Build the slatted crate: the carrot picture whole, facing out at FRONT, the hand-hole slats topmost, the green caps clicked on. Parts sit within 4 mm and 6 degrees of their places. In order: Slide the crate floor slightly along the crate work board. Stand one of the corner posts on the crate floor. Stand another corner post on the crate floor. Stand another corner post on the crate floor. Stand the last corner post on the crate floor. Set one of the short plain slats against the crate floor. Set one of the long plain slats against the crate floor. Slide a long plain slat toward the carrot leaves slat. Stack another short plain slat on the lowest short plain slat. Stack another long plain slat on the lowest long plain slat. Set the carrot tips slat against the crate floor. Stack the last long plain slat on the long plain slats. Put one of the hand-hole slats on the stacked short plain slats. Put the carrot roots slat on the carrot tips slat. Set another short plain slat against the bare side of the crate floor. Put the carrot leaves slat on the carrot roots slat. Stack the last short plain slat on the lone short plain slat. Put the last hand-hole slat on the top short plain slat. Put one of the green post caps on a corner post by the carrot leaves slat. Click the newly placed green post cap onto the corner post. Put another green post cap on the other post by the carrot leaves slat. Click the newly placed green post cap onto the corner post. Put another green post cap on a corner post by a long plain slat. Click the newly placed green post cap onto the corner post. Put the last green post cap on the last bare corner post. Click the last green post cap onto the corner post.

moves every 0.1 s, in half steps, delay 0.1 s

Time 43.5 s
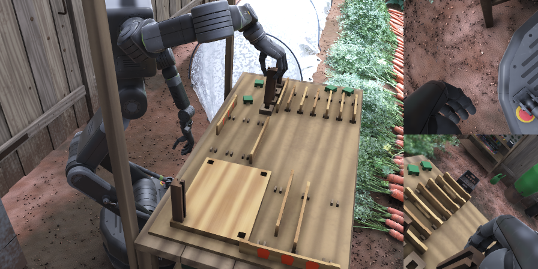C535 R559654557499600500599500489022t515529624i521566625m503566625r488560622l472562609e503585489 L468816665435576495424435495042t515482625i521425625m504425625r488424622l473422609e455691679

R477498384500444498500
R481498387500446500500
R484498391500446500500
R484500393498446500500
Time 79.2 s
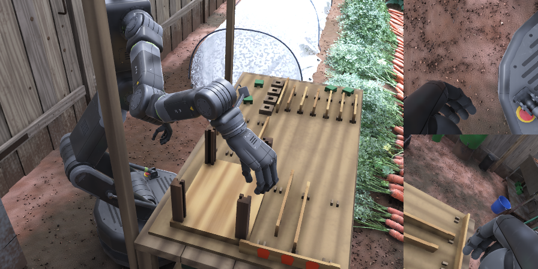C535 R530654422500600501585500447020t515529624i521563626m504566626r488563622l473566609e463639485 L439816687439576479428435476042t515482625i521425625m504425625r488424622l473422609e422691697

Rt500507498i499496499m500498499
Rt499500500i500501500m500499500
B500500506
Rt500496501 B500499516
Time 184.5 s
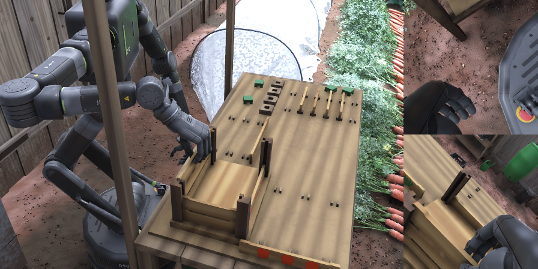C535 R494666461502600501599498486003t515537624i521557625m504554625r487550621l472553609e392619454 L466816647436576512425435515042t515482625i521425625m504425625r488424622l473422609e457691664

Rt500499500i500501500m500501500r500501500
Rt500499500i500502500m500502500l500502500
Rt500499500i500502500m500502500r500502500l500503500
R502500502t500498500i500502500m500503500r500503500l500504500
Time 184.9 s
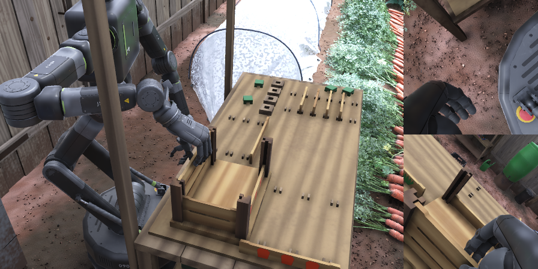C535 R494667461502600501599498486007t515535624i521559625m504555625r487551622l473553609e392619454 L466816647436576512425435515042t515482625i521425625m504425625r488424622l473422609e457691664

Rt500496500i500504500m500504500r500504500l500504500
Rt500497500i500503500m500505500r500505500l500505500
Ri500501500r500509500l500508500
hold
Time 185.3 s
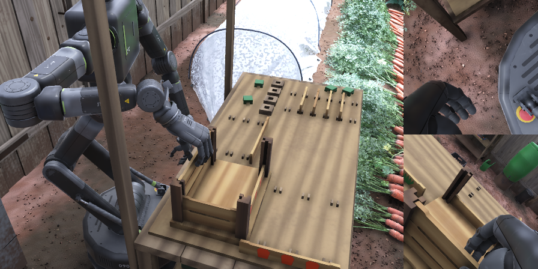C535 R494667461502600501599498486014t515532624i521562625m504560625r487555622l473558609e392619454 L466816647436576512425435515042t515482625i521425625m504425625r488424622l473422609e457691664

hold
hold
R502482502
R502464502
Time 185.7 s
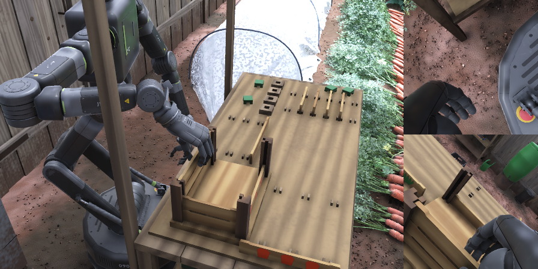C535 R494667461502600501599498486015t515532624i521562625m504562625r487563622l472564609e392619454 L466816647436576512425435515042t515482625i521425625m504425625r488424622l473422609e457691664

R504448502
R508440503502502500500t500499500i500501500m500501500l500501500
R525452505502506500500
R545474507500508502500
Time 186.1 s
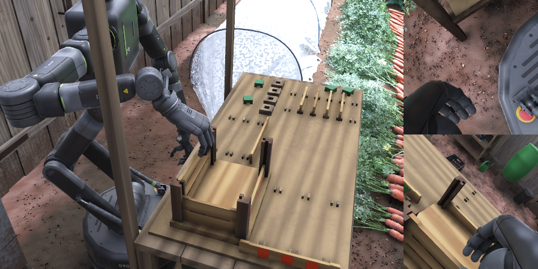C535 R495657461502600501599498485015t515532624i521562625m504562625r487563622l472565609e393618454 L466816647436576512425435515042t515482625i521425625m504425625r488424622l473422609e457691664

R572490510498512502500
R594498512498518500500
R610502514498522500500
R619502517498524502500e625488500
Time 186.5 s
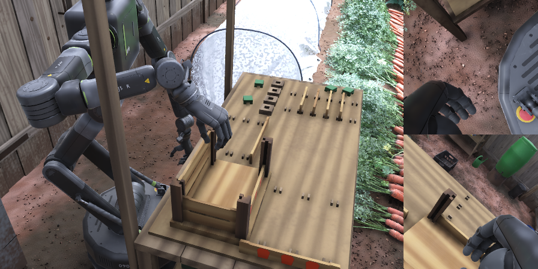C535 R509654463501600501597499476017t515531624i521563625m504562625r487563622l472565609e409617451 L466816647436576512425435515042t515482625i521425625m504425625r488424622l473422609e457691664

R623502518498524502500e630486512
R616500515498524500500e621486521
R600502513500520500500e604490529
R584500511498516500500e586492529
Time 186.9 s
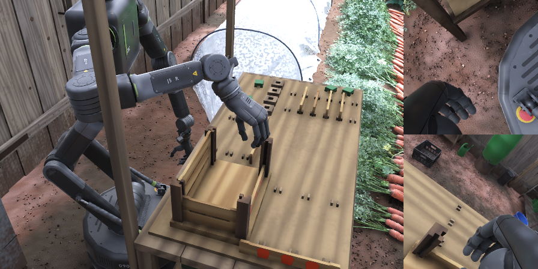C535 R534655466500600501591501459017t515531624i521563625m504563625r487563622l472565609e436614453 L466816647436576512425435515042t515482625i521425625m504425625r488424622l473422609e457691663

R557500508498512498500
R537498506498508498500
R517498504
R504498504500502500500
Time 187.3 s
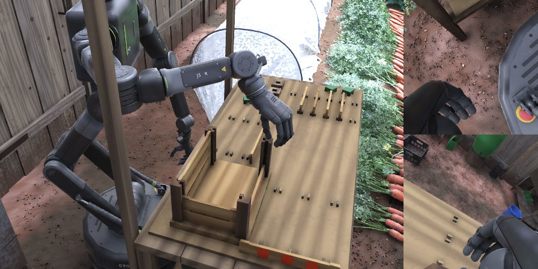C535 R548655467500600500587500450017t515531624i521563625m504563625r487563622l472565609e451613459 L466816647436576512425435515042t515482625i521425625m504425625r488424622l473422609e457691664

hold
hold
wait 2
R498496500
R496496500
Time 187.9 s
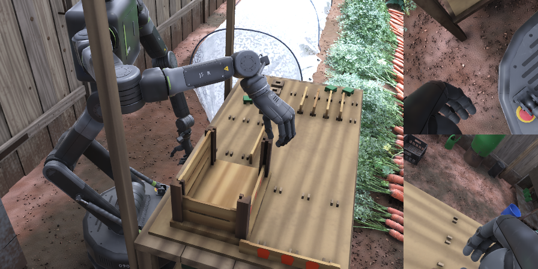C535 R549655467499600500586501450017t515531624i521563625m504563625r487563622l472565609e452613459 L466816647436576512425435515042t515482625i521425625m504425625r488424622l473422609e457691664

hold
hold
hold
B501500503
B503501513
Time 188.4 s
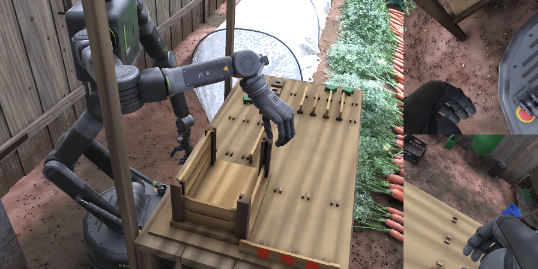C535 R549655467500600500586501450017t515531624i521563625m504563625r487563622l472565609e451613459 L466816647436576512425435515042t515482625i521425625m504425625r488424622l473422609e457691664

B507502528
B511503542
B514503554
B516504563
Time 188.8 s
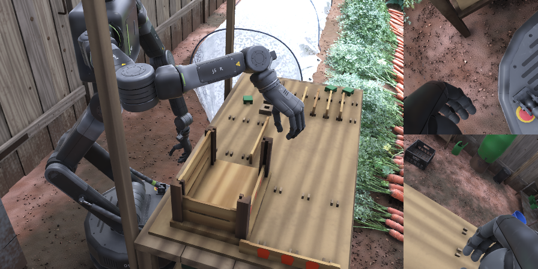C535 R560655478500600500590500456017t515531624i521563625m504563625r487563622l472565609e464613462 L464816651436576507424435509042t515482625i521425625m504425625r488424622l473422609e454691667

B517505569
B518505572
B517505571
R498496502 B516505567
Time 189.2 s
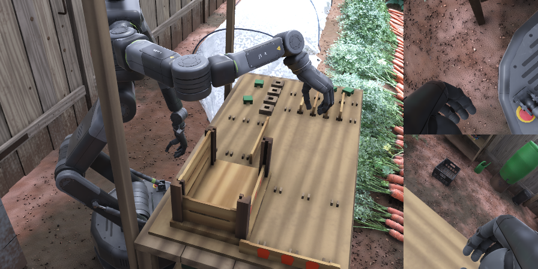C535 R588655511499600500597501476017t515531624i521563625m504563625r487563622l472565609e496613476 L458816661435576494424435494042t515482625i521425625m504425625r488424622l473422609e445691675

B515504561
B513503551
B510503539
B507502526
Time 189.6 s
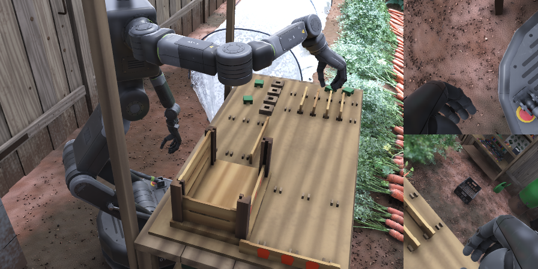C535 R606655546499600500600501494017t515531624i521563625m504563625r487563622l472565609e522613494 L451816668438576482427435480042t515482625i521425625m504425625r488424622l473422609e435691680

B503501512
hold
hold
hold
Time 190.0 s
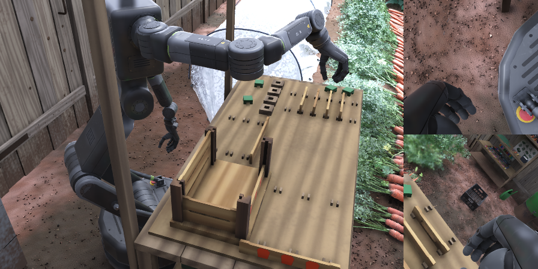C535 R609655555499600500600501499017t515531624i521563625m504563625r487563622l472565609e529613499 L449816670439576479428435476042t515482625i521425625m504425625r488424622l473422609e432691681

hold
hold
hold
hold
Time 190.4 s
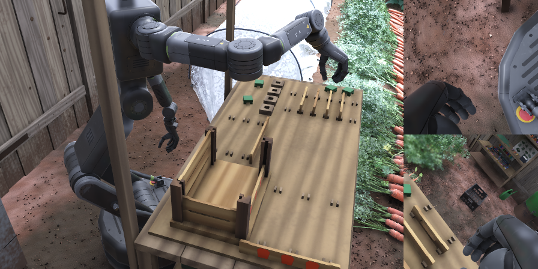C535 R609655555499600500600501499017t515531624i521563625m504563625r487563622l472565609e528613499 L449816670439576479428435476042t515482625i521425625m504425625r488424622l473422609e432691681

hold
R507508507500502500500
R518522518500504500500
R533542528500508500500
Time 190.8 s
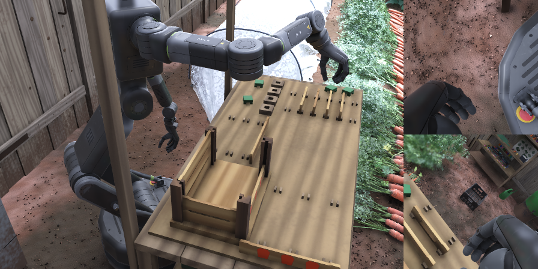C535 R610657556499600500600501498017t515531624i521563625m504563625r487563622l472565609e529613500 L449816670439576479428435476042t515482625i521425625m504425625r488424622l473422609e432691681

R546556537500512500500
R557570546500514498500
R562576551500516498500
R558570548500514498500
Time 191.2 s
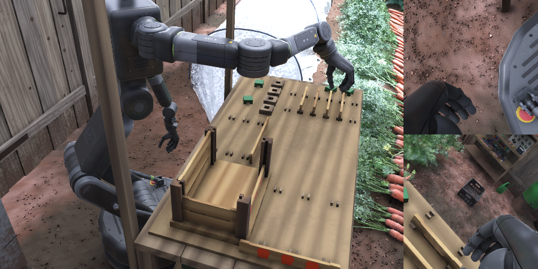C535 R622670564499600500599501489017t515531624i521563625m504563625r487563622l472565609e536618512 L449816670439576479428435476042t515482625i521425625m504425625r488424622l473422609e432691681

R549558541500512498500
R533540526500510498500
R520526518500506498500
R509510509
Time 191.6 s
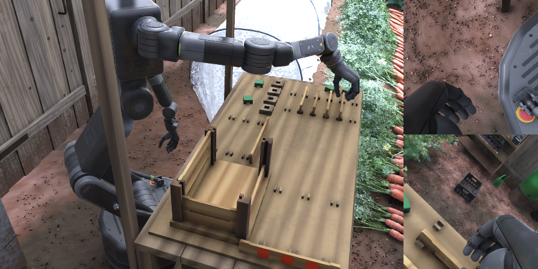C535 R631682571499600500598501480017t515531624i521563625m504563625r487563622l472565609e541624531 L449816670439576479428435476042t515482625i521425625m504425625r488424622l473422609e432691681

hold
hold
R500506500
R500518500500502500500e501502508
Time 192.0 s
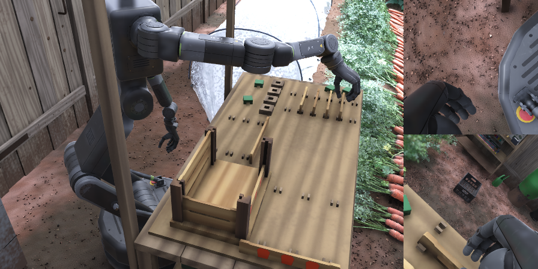C535 R632684572500600500598500480017t515531624i521563625m504563625r487563622l472565609e542625534 L449816670439576479428435476042t515482625i521425625m504425625r488424622l473422609e432691681

R498530500
R498534500t500502500i500498500m500498500r500499500l500498500
R498532500t500504499m500499500
R498522500t500501500m500499500
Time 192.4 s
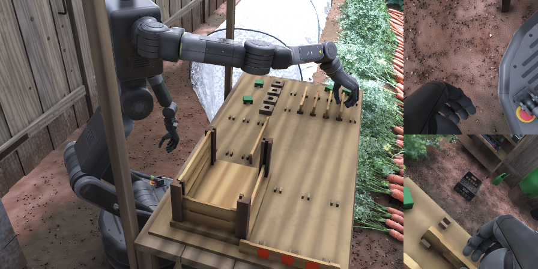C535 R632691572499600500598501479015t515532624i521562625m504562625r487562622l472564609e542627535 L449816670439576479428435476042t515482625i521425625m504425625r488424622l473422609e432691681

R498510500500500498500t500502500
Rt501506499i500497499m500499500
Rt500501500i500499500m501500500
Rt500500501i500498500m500498500r500497500l500498500
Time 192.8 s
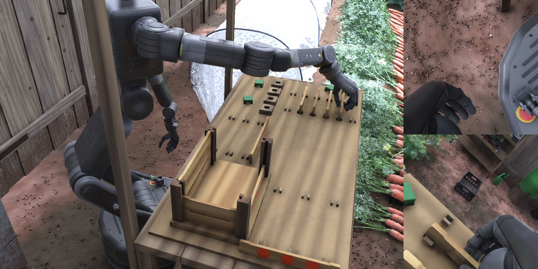C535 R632693572500600500598500479009t516536624i521560625m504561625r487562622l472563609e542629536 L449816670439576479428435476042t515482625i521425625m504425625r488424622l473422609e432691681

Rt499501501i500497501m500496501r500495500l500496500
Rt500503500i500496500m500496500r500495500l500496500
Rt500505500i500495500m500495500r500495500l500496500
Rt500505500i500494500m500494500r500495500l500496500
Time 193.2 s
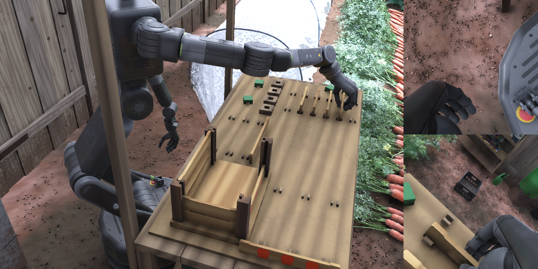C535 R632693572500600500598500479004t515537624i521556625m504557625r487557622l472560609e542629536 L449816670439576479428435476042t515482625i521425625m504425625r488424622l473422609e432691681

Rr500495500l500496500
Rt500502499i500498499m500500499r500494500l500494500
Rt500506497i500496498m500501499l500495500
Rt501508497m500501499
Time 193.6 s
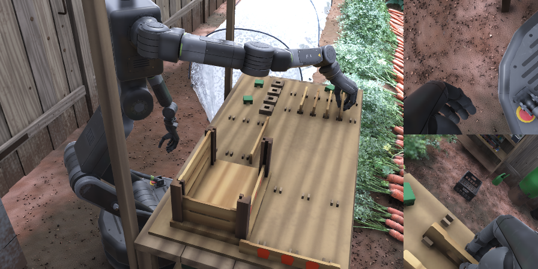C535 R632693572500600500598500479000t515539625i521554626m504553625r487551622l472554609e542629536 L449816670439576479428435476042t515482625i521425625m504425625r488424622l473422609e432691681

Rt501508498i500496499m500499500l501498500
Rt500505499i499496499
Ri499495498
Ri499494498m500499500r500499500l500498500
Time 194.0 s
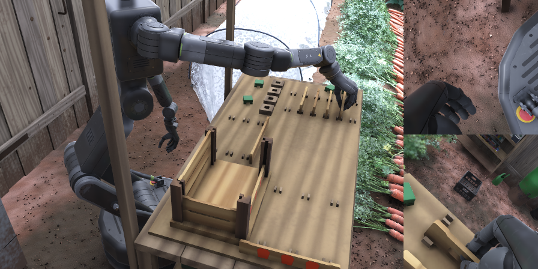C535 R632693572500600500598500479000t515542624i521554626m504553625r487549622l472551609e542629536 L449816670439576479428435476042t515482625i521425625m504425625r488424622l473422609e432691681

R498494500t501506498
R498480500i500495498l500499500
R496462498
R495446494
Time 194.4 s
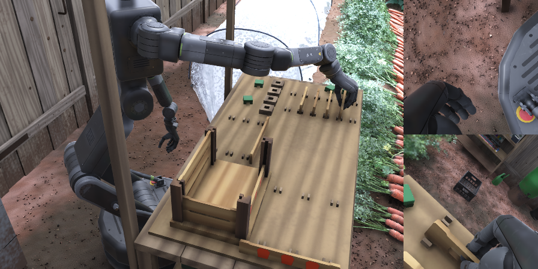C535 R632691572500600500598500479000t515542624i521553625m504552625r487548622l472550609e542629536 L449816670439576479428435476042t515482625i521425625m504425625r488424622l473422609e432691681

R490442485500502500500
R480454466500504500500
R467470439498506500500
R456478414500510500500e473480406
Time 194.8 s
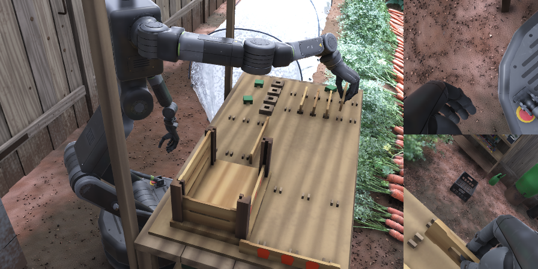C535 R630681567501600500597499477000t516542624i521553625m504552625r487548622l472550609e541624528 L449816670439576479428435476042t515482625i521425625m504425625r488424622l473422609e432691681

R448476397500512498500e462478394
R444476392500512498500e452484395
R441476388498512500500e444488400
R441474390498512500500e439488408
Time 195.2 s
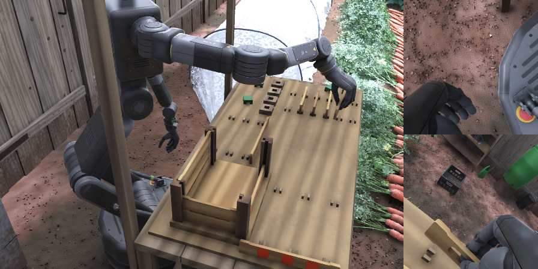C535 R619676544502600499595498469000t516542624i521553625m504552625r487548622l472550609e533620506 L449816670439576479428435476042t515482625i521425625m504425625r488424622l473422609e432691681

R441476388500512500500
R443474390500512500500
R444476392498512500500
R442476392498512500500
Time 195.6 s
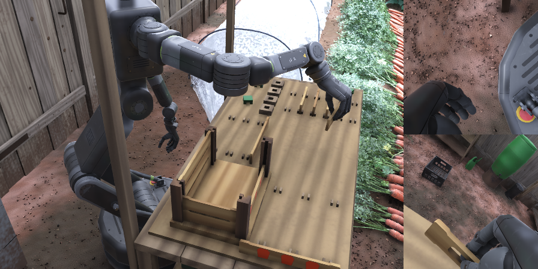C535 R606671520503600498592497460000t516542624i521553625m504552625r487548622l472550609e518618487 L449816670439576479428435476042t515482625i521425625m504425625r488424622l473422609e432691681

R439476390500514500500
R434476397500518500500
R428476399498522500500
R421476404498526500500
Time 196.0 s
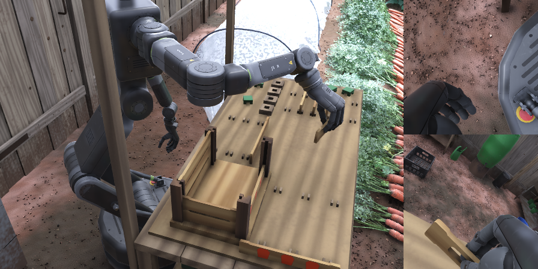C535 R592666496503600498586496449000t516542624i521553625m504552625r487548622l472550609e501618474 L449816670439576479428435476042t515482625i521425625m504425625r488424622l473422609e432691681

R416478411498530500500
R410478419498536500500e418506471
R405480424498540500500e417508477
R401480427498540500500e418508483
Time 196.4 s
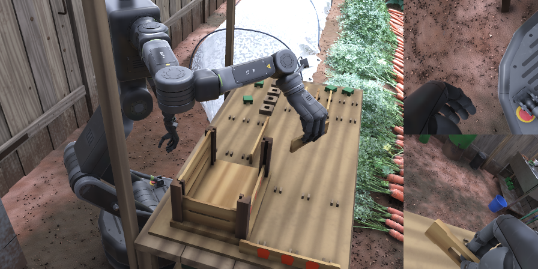C535 R573662476503600496571495430000t516542624i521553625m504552625r487548622l472550609e482618467 L449816670439576479428435476042t515482625i521425625m504425625r488424622l473422609e432691681

R401480429498540500500e416506487
R401480429498542500500e421506493
R403478428498542500500e425504498
R401478429498542500500t500505499l501499499e424504501
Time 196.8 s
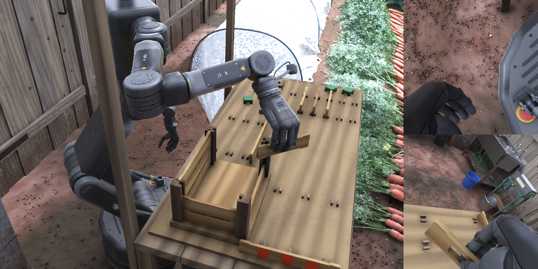C535 R550658460502600494546494412000t516542624i521553625m504552625r487548622l472550609e464619464 L449816670439576479428435476042t515482625i521425625m504425625r488424622l473422609e432691681

R401480429498542502500e428502504
R401480429498542502500e432502508
R401480427498542502500
R403478428498540500500
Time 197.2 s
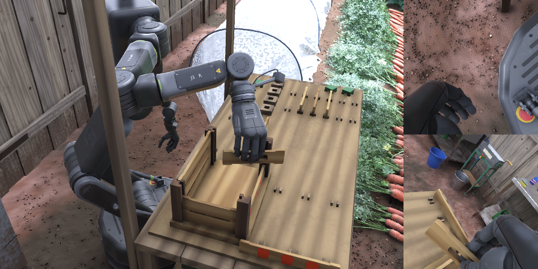C535 R528654443500600493516493402000t515542624i521553625m504552625r487548622l473550609e448620465 L449816670439576479428435476042t515482625i521425625m504425625r488424622l473422609e432691680

R406480432498540500500
R415482439498536500500m500499500r500499500l499500500
R430486449498530502500e469502510
R452498465498520502500
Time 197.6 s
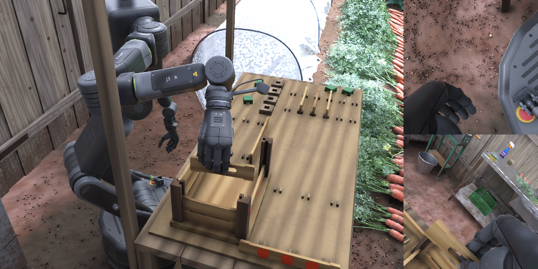C535 R508650429498600492488492401000t515542624i521553625m504552625r487548622l472550609e436619468 L449816670439576479428435476042t515482625i521425625m504425625r488424622l473422609e432691681

R470512479500514502500
R487522491
R498526500
R500518504498500500500
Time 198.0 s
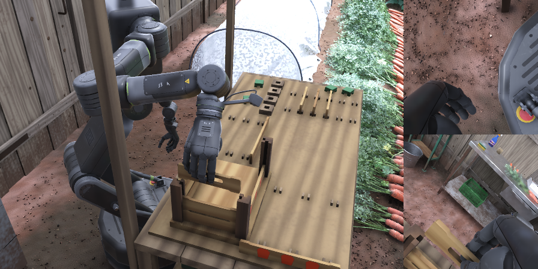C535 R502654424496600493480492402000t515542624i521553625m504552625r487548622l472550609e433620469 L449816670439576479428435476042t515482625i521425625m504425625r488424622l473422609e433691680

hold
hold
R502496502t501506498m500499499l501499500
R502498502
R504502504500498500500
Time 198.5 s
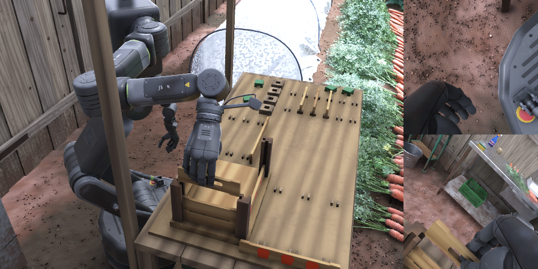C535 R502656424497600492480492402000t515542624i521553625m504552625r487548622l472550609e432621469 L449816670439576479428435476042t515482625i521425625m504425625r488424622l473422609e432691680

R506504503502496500500
R506508501502496500500
R504512502
R502512504
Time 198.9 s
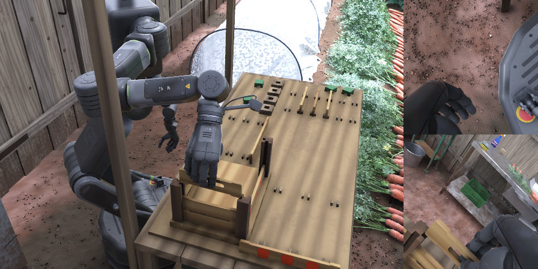C535 R503657424497600493482493402000t516542624i521553625m504552625r487547622l472550609e433621469 L449816670439576479428435476042t515482625i521425625m504425625r488424622l473422609e432691680

R500510504i499495499r501499499
R500506504
hold
hold
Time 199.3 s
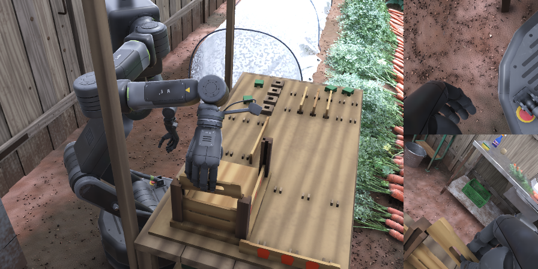C535 R503660424497600493482493402000t515541624i521552626m504551624r487549622l472549609e432622469 L449816670439576479428435476042t515482625i521425625m504425625r488424622l473422609e432691680

R502488502
R500476502
R500470504
R500470504
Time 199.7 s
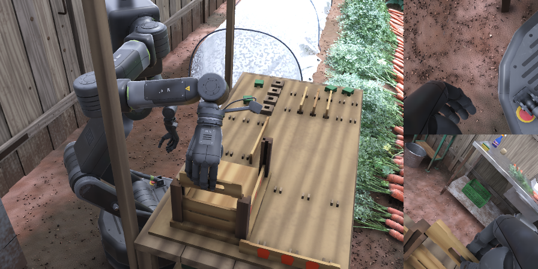C535 R503658424497600493482493402000t515541625i521552626m504551624r488548622l473549609e432621469 L449816670439576479428435476042t515482625i521425625m504425625r488424622l473422609e432691680

R502480502
hold
hold
R500498504
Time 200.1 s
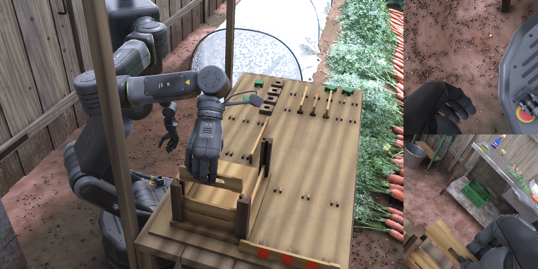C535 R503654424497600493482493402000t515541625i521552626m504551624r488548622l473549609e433620469 L449816670439576479428435476042t515482625i521425625m504425625r488424622l473422609e432691680

R500498504
R500504502504500502500
R500510502509498505500
R500508502
hold
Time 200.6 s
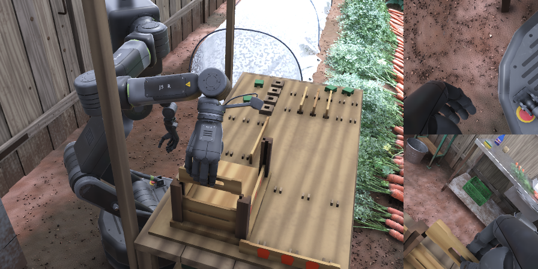C535 R503656424495600497483496402000t515541625i521552626m504551624r488548622l473549609e433620469 L449816670439576479428435476042t515482625i521425625m504425625r488424622l473422609e432691680

hold
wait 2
R502498504
R504498504
hold
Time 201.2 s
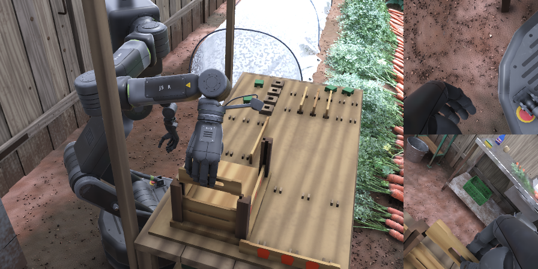C535 R503656424495600497483496402000t515541625i521552626m504551624r488548622l473549609e434620469 L449816670439576479428435476042t515482625i521425625m504425625r488424622l473422609e432691680

hold
Rr499500500
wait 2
R500500502
R500504502502500500500
R500508502
